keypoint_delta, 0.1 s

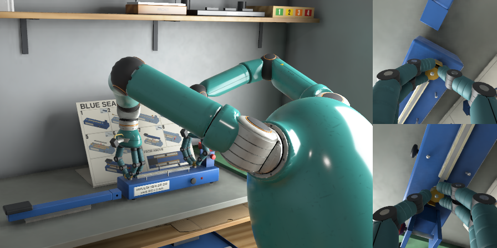R 43 498 1462, 0 100 0, -84 0 54, 8, tips 0 -13 145, 12 10 145, -12 13 146. L -173 500 1334, -1 100 -1, -84 0 54, 6, tips 0 12 145, 12 -7 144, -12 -16 146. Base. Camera 578, 1 24 97, 100 -2 0

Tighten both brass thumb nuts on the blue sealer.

R498499500492500501510500499t500528484i500483492m500477489 L502499500510500503494500503t500473484i500514493m500524489 B500500500
